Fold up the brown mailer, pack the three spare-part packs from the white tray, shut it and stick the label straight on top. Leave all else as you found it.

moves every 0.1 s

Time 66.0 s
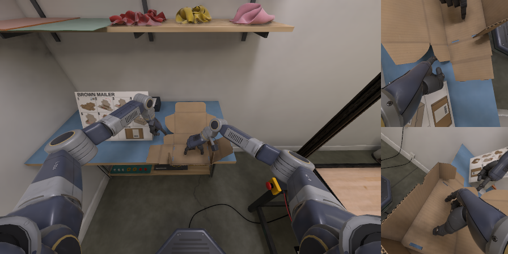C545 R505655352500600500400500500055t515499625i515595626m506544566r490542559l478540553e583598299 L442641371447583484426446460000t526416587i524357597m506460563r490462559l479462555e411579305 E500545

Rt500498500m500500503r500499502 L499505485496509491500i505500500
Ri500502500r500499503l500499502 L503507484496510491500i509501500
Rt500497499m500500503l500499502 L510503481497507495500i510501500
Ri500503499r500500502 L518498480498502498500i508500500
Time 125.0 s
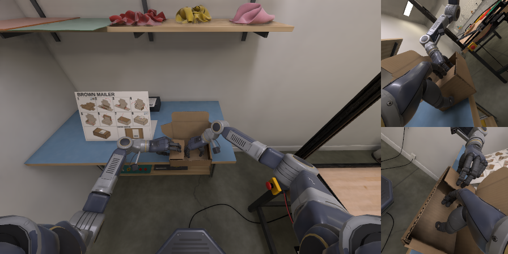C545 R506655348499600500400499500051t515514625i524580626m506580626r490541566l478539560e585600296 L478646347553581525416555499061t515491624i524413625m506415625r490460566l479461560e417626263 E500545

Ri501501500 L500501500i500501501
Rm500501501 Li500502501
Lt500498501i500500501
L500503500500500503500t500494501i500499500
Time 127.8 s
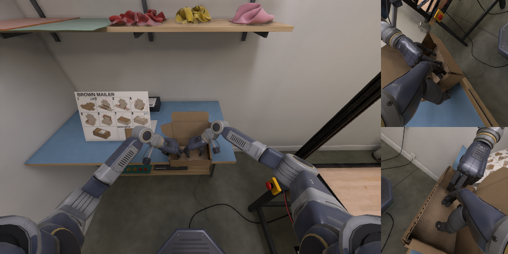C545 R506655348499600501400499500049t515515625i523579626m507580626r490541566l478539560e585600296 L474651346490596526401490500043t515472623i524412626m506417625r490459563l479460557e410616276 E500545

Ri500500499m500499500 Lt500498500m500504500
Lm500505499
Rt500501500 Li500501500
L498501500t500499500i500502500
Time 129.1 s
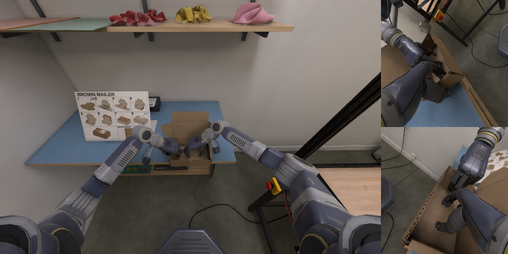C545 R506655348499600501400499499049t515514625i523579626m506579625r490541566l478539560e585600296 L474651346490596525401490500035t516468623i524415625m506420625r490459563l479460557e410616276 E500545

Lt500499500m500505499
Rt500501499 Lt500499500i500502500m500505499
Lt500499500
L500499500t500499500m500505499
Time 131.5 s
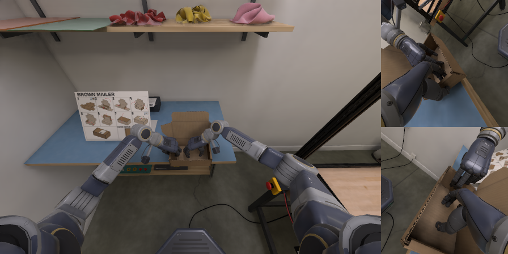C545 R506655348500600501400500499050t515514624i524579625m506579625r490541566l478539560e585599296 L474649346490596525400490500021t516461623i524424625m507427626r490459562l479460556e410616277 E500545

Lt500491497m499508498r500500499
Lt500491497i499503500l500500499
Lt500490497i499503500m500507498
Rm500501501 Lt500488496i500503500m500508498
Lt501487495i500504499m500509497r500499499
Lt501485494i500505499m500510497
Rt502500501 L501499499t501484494m500511497l500500499
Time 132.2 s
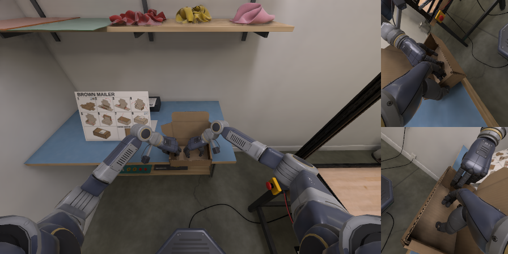C545 R506655348500600501400500499050t515514624i523579625m506579625r490541566l478539560e585599296 L474649346490596525400490500017t516460623i523427625m507429625r490459561l478460555e410616277 E500545

Ri500499501 L501498499t501483493i499505499e497497502
Lt501482493i499506499m499512496
Rm500502501 L501498500t501481492i499507499m499513496r499500499
Lt501480491m499514495
Rt501501500 Lt501478490i500508499l501499499
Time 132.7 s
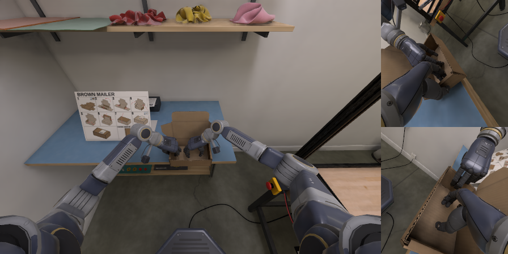C545 R506655348499600500400499499050t515514625i523579626m506579626r490541566l478539560e585599296 L474648346491596525400490500016t516460623i523428625m506429626r490458560l479460554e409615277 E500545

L501497500
Lt502476489i499509498m500515494r500500499
Rt501500499i500500499 Lt502475488m500516494
L501498499t502474487i499510497l500500499
Lt501473487m499517494
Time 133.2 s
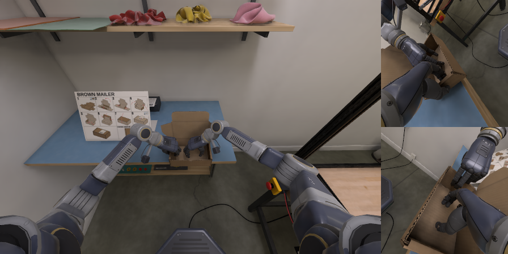C545 R506655348499600500400499499050t515514624i524579625m506579625r490541566l478539560e585600296 L474648346491596525400490500015t517460623i523429624m507430625r490458559l478459553e409615277 E500545

Rt501501500m500503501 Lt502472486i499510498r500499499
L501499499t502471485
hold
L502500499t502469483i499510497m499516493r500500499
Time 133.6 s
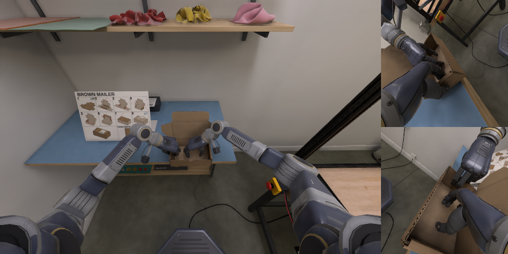C545 R506655348499600501400499499050t515514624i524579625m506579625r490541566l478539560e586600296 L474648346490596525400490500010t516457623i523432624m506434625r490458558l478459553e409615277 E500545

Rt501502501i501500501 L502501499
L503502499t503469483i499509498m500516494l500499499
Lt503470483i499508498
Rm500503501 L504502499t503468482i499509498r500499499
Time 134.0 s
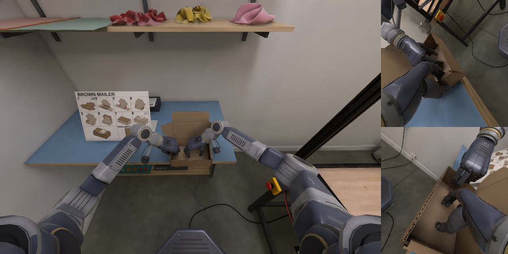C545 R506655349499600501400499500050t515514625i524579626m506579625r490541566l478539560e586600296 L474649347490596526400490499004t516455623i522436623m507437624r490457557l478458552e410615277 E500545

Ri500501500m500503501 L503503499t504467480m499514494
Lt504466479i500509497
Lt504466478i499510496m499515493r500500499l500500499
hold
Rt500502500m500503501 Lt504465477i499511496
L502506499498500498500
L499512499496500493500
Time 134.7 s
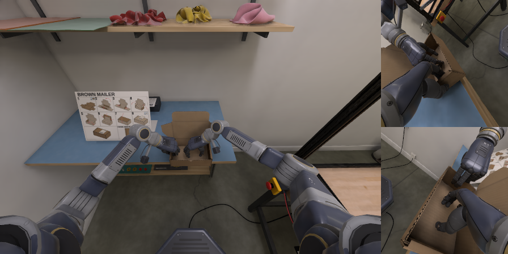C545 R506655349500600501400500500050t515514625i524579625m506580625r490541566l478539560e585600296 L473649347494597525400494499003t516455622i523436623m507437624r490457556l478458551e410615277 E500545

Ri500501500 L497518498495500492500
L497522498496500495500t505467479m498518492
Rt501502500 L499526498
L500530498
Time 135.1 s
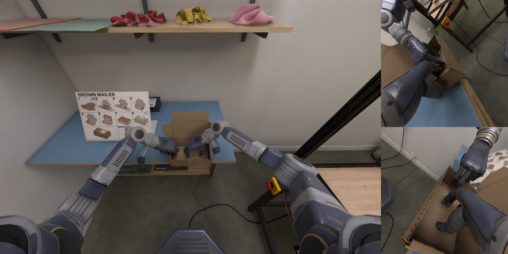C545 R506655350499600501400499500050t515515624i523580625m506580625r490541566l478539560e585600297 L473651348503597524400503499003t515453621i523435623m507435623r490457556l478458551e410618274 E500545

L500532498
R500502502500500500500 L500502502500500500500
Rt502501500m501501501 L500502503
Ri500499500
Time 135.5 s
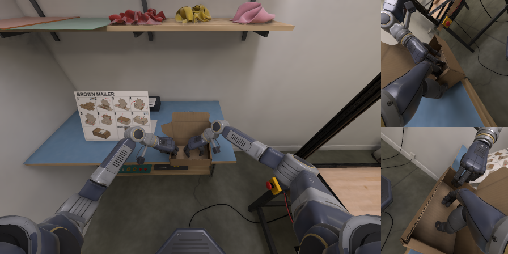C545 R506654349499600501400499500050t516515624i524580625m507580625r490541566l478539560e585599296 L473650347504597524400504499003t515453621i523435623m507435624r490457556l478458551e410618272 E500545

hold
Rt499501500
hold
Rm500501500 L500506499
L500509499
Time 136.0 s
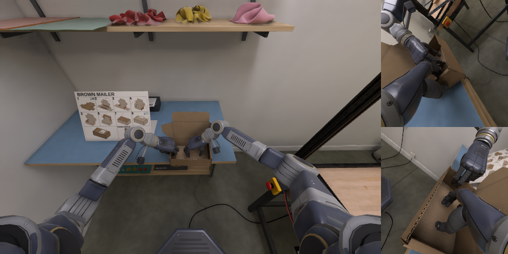C545 R506655349499600502400499500050t516515624i524579625m507580626r490541566l478539560e585600296 L473650347504597525400504499003t515453621i523435623m507435624r490457556l478458551e410618272 E500545

Rt499500500 L500512499
Rt499500500 L500515499
Rm500500501 L500518499
L500521499
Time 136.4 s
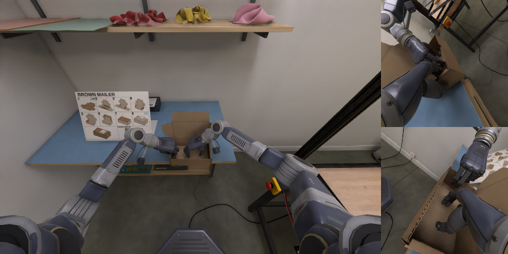C545 R506655349499600502400499500050t515515624i524579625m506580626r490541566l478539560e585600297 L473651348505596526400505499003t515453621i523435623m507435624r490457556l478458551e411619272 E500545

Rm500499500 L500522499498500502500
hold
hold
R505480500498500499500t500499500 L500519499
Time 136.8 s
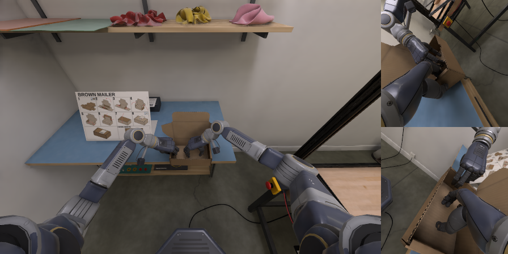C545 R506655350499600502400499500050t515515624i524579625m506580626r490541566l478539560e585600297 L473651349505596527400506499003t515453621i523436623m507435624r490457556l478458551e411619272 E500545

R510459499499501499500 L500516499
R520455498503501500500e524482496 L500514499
R530463496507501500500e531486486 L500511499
R541476495512500500500e535495473 L500508499
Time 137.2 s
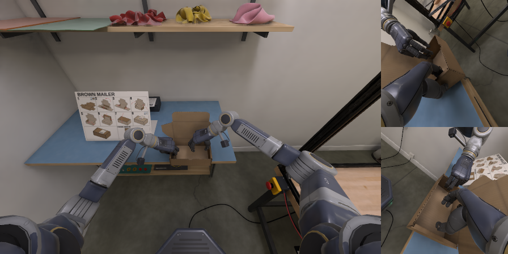C545 R515638348500600507400500501050t515514624i524579625m506580626r490541566l478539560e595593294 L473650348505597526400505499003t515453621i523435623m507435624r490457556l478458551e411619272 E500545

R545487495514500500500e534503465 L500506499
R529494496509500500500 L500506499
R509498499
hold
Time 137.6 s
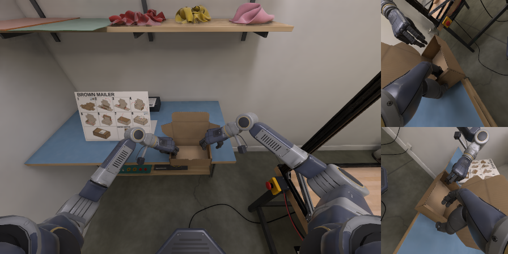C545 R527634347500598520400500501050t515514624i524579625m506580626r490541566l478539560e604595284 L472650348504597525400504499003t515453621i523435623m507435624r490457556l478458551e410619272 E500545

hold
hold
R501500499
R501501499t500508500i500492500m500491500 Lt503482491i499506498m499510496
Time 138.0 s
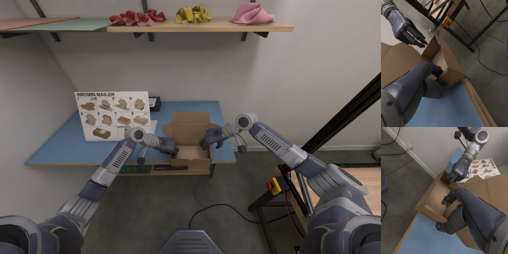C545 R527634347500598520400500501050t515514624i524579625m506579626r490541566l478539560e604595284 L473650347504597525400504499003t515453621i523435623m507435624r490457556l478458551e410619272 E500545

R500503500t501505500i500498500m500498500 Lt500499500i500501500m500501500
R500505500t502519497i499491499m500491498r500500498l501501498 Lt500501500i500499500m500499500
R500506500t500504500i500495500m500494500r500499500l501500500 Lt500502500i500497500m500498500
R500505499t500502500m500495500 Lt500503499i500496500m500496500
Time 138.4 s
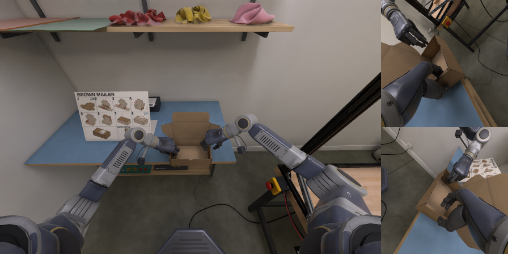C545 R527636347500598520400500501028t516526624i523570625m506570625r490540565l479539559e604595283 L473651347504597525400504499009t514457622i523433623m507433624r490457556l478458551e411619272 E500545

R500505499t500501500m500499500r500500501l500500501 Lt500510501i500494501m500495501r500501502l500500501
R500510499t501520495i499490498m500491497r500501498l500501498 L499505499t501517502r500501505l501503503
R500518499t500503500i500497500m500498500r500501500l500501500 L500504499498500502500i501498501m500500501r500503507l500501504
R499524499t501510497i499493498m500493498r500500498l500500499 Li501502501m500503500r500502510l501502504
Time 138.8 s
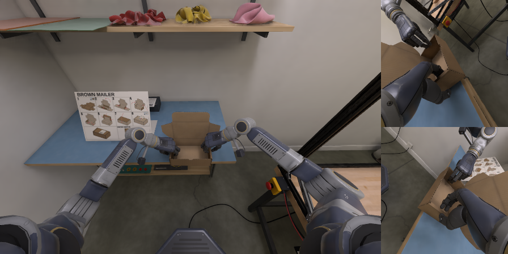C545 R527642346500598520400500501015t516535622i523564625m506565624r490541565l479540559e603598282 L473651347503597525400503499029t515472624i523428624m507430625r490460560l478460554e411619272 E500545

R499526500t499488503i501505501m500504502r500500502l500499501 L501504499498501502500i501504501m500503500r500500508l500499504
R500523499e497507497 L501504499498501502500r500499509l501501504
R500518499t499489502i501505501 L502504499497501502500l501500503
R501514499t500496500 Lr499499507
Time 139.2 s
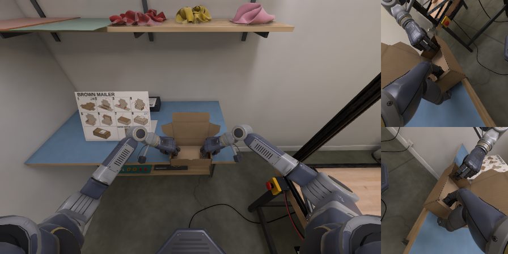C545 R527650347500598521400499502028t515525624i524568625m506568625r490541564l479539559e602602280 L474650348502597523400502500027t515474624i524432625m507432625r490460567l479461559e411618274 E500545

R501515499 L502504499497501502500l500500501
R502518498t500501500r499500503 L503504499
R503521498r499499505 L503505499498501502500
Rr500498507 L503505499498501502500r500499503
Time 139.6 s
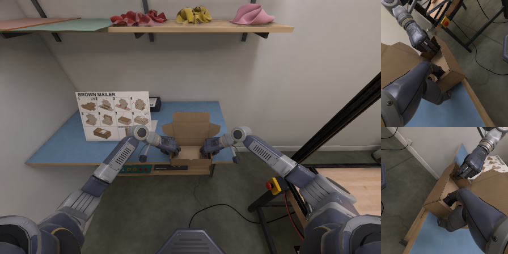C545 R526652348499597523400499501028t515525624i524568625m506568626r489542558l478539559e601603280 L474650348501597522400501501027t515474624i524432625m507432625r490460568l478461560e411617276 E500545

R504513497r501497508
R505507497497500499500r501497509 L502506500
R505502497r501497509 Lr500499502
R504501498r500499509 L501506499
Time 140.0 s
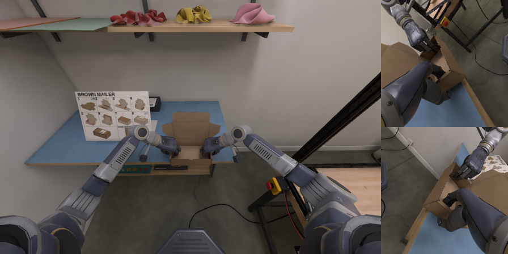C545 R527650347500598522400500501028t515525624i524568625m506568626r490539563l478539559e601602280 L475650348501598522400501501027t515474624i524432625m507432625r490460567l478461560e411617276 E500545

R503503498r500500508
Rr499502507 Lr500498503
hold
hold
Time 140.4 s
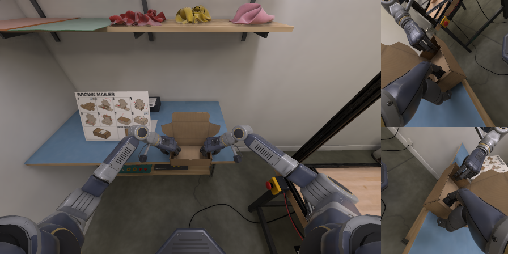C545 R527650347500598522400500502028t515525624i524568625m506568626r490539567l479539559e601602280 L474650348501598522400501501027t515474624i524432625m507432625r490460566l478461560e411617276 E500545

Rt500505500i500496500m500494500r500501501 Lt500497500i500505500m500504500r500500501
Rr500501499
Ri500496500m500494500 Li500505500m500504500r500500501
Rt500504500i500496500m500494500 Lt500497500i500505500m500505500r500500501
